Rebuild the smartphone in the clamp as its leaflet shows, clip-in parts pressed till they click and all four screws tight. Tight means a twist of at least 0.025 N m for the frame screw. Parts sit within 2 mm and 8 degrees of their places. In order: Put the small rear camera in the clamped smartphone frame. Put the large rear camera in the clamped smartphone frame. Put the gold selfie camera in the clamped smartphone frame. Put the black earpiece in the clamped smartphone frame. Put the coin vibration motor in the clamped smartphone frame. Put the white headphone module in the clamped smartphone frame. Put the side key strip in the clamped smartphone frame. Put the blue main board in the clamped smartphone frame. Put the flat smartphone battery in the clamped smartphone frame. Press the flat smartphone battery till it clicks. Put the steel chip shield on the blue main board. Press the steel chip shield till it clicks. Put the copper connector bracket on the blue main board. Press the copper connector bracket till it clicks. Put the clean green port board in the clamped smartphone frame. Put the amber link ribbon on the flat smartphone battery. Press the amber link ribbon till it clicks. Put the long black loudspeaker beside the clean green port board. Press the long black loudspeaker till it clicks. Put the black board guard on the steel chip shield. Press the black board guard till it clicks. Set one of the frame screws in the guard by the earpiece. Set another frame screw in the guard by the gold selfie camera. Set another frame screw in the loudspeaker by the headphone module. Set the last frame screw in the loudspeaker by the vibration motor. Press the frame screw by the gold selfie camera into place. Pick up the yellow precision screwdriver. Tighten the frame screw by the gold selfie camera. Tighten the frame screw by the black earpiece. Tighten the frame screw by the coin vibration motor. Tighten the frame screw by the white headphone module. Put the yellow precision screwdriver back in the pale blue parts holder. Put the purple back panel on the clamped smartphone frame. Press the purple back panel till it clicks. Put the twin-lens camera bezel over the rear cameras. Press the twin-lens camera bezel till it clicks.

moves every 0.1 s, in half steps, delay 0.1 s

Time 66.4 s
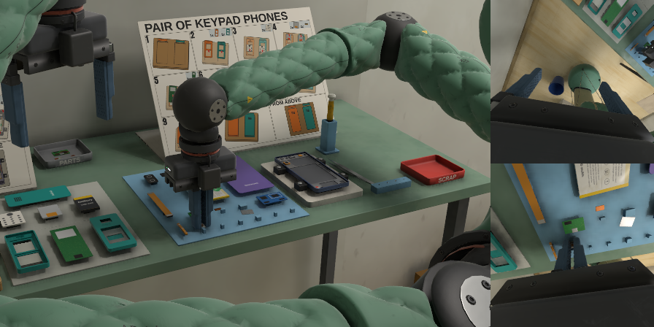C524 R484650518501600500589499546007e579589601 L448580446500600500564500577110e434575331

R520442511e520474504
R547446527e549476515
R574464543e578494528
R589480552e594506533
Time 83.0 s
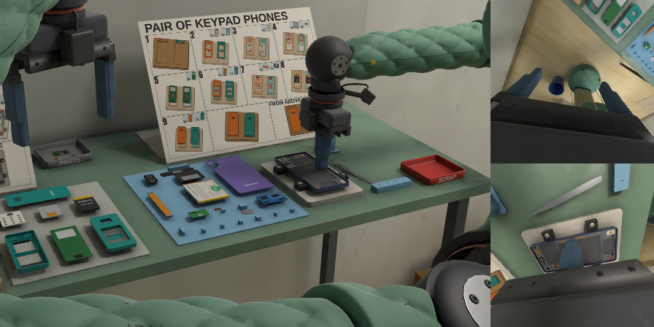C524 R541647571500600499545499411000e661591609 L448580446500600500564500577110e434575331

R498478495500500500540
R481470478500500500540
R462468455500500500540
R445476435502500499540e406468509
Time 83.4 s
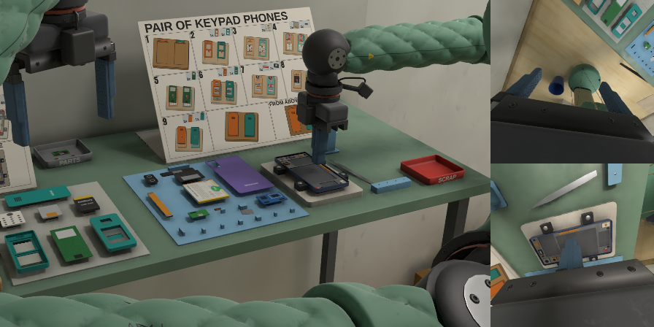C524 R536641566500600499545499411019e654588610 L449580446500600500564500577110e434575331

R433490425500498500522e391470507
R428498418e381476503
R434506422e388484500
R449512440
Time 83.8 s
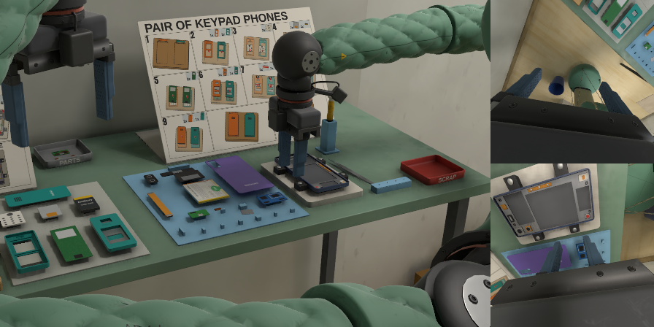C524 R521641549500600499546499411041e631582611 L448580446500600500564500577110e434575331

R466518458
R481520478501500502500
R495520494
R502516499
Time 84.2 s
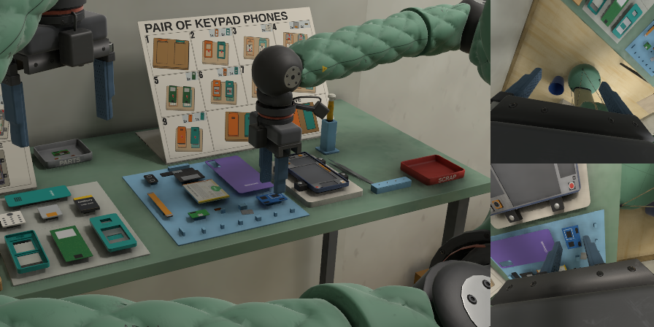C524 R515646544500600500546500411041e622583611 L448580446500600500564500577110e434575331

R504510500
R502504499
hold
hold
